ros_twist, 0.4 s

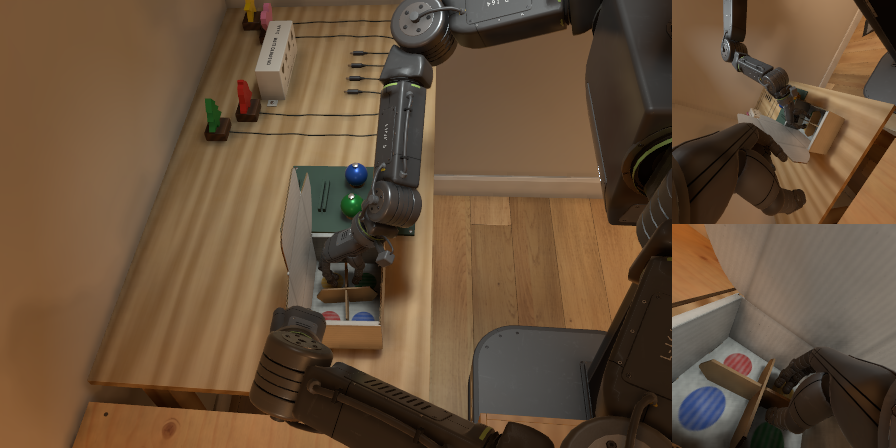R 495 41 41, -4 13 -99, 100 -3 -4, 24, tips 12 20 105, 20 57 106, 6 57 105, -8 34 53, -18 33 47. L 508 301 260, 34 -4 -94, 12 99 0, 24, tips 13 -14 104, 13 -65 105, 5 -36 62, -9 -34 56, -18 -32 50. Base. Camera 344 646 983, 15 -61 -78, -99 -12 -10

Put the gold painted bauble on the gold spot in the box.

right_twist: {linear: {x: -0.002, y: 0.001, z: 0.019}, angular: {x: 0.00, y: 0.00, z: 0.00}}
right_gripper: {position: 0.024}
right_thumb: {thumb_x: 0.000, thumb_y: 0.000, thumb_z: 0.000}
right_index: {index_x: 0.000, index_y: 0.000, index_z: -0.002}
right_middle: {middle_x: 0.000, middle_y: 0.000, middle_z: 0.000}
right_ring: {ring_x: 0.000, ring_y: 0.000, ring_z: 0.005}
right_little: {little_x: 0.001, little_y: 0.000, little_z: 0.006}
left_twist: {linear: {x: 0.000, y: 0.000, z: 0.000}, angular: {x: 0.00, y: 0.00, z: 0.00}}
left_gripper: {position: 0.024}
left_thumb: {thumb_x: 0.000, thumb_y: 0.000, thumb_z: 0.000}
left_index: {index_x: 0.000, index_y: 0.000, index_z: 0.000}
left_middle: {middle_x: 0.000, middle_y: 0.000, middle_z: 0.000}
left_ring: {ring_x: 0.000, ring_y: 0.000, ring_z: 0.000}
left_little: {little_x: 0.000, little_y: 0.000, little_z: 0.000}
cmd_vel: {linear: {x: 0.000, y: 0.000}, angular: {z: 0.000}}
